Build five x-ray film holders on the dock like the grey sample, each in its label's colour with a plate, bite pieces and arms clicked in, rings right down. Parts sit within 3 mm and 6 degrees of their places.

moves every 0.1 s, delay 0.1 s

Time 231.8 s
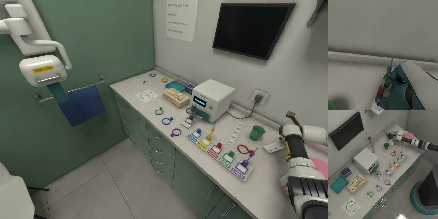C540 R669649366487592537594499534001t515535624i516558626m506544571r490541563l479539556e598600278

R498484499i502488496m500500497l500500498
R498482499m500500497r500500497l500500498
R498485499
R498491498m500500497r500501497l500501498
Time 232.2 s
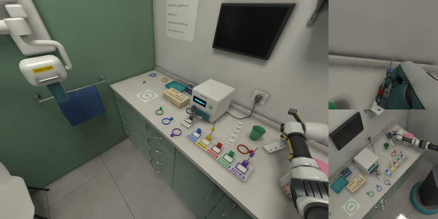C540 R668644367487592538594499534001t515535624i516558626m506544568r490540559l479539554e599600277

hold
Rm500500497
Rr499501498l500501499
R498496499
R494490497499501501500t502511497m500501498r500501499l500501499
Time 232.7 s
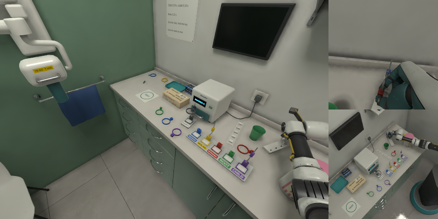C540 R668643367487592537594499534001t515535624i516558626m507544564r490542556l478541551e600599276

R487484495497504502500
R472483492495510503500
R458486491493516504500
R446490492493520504500
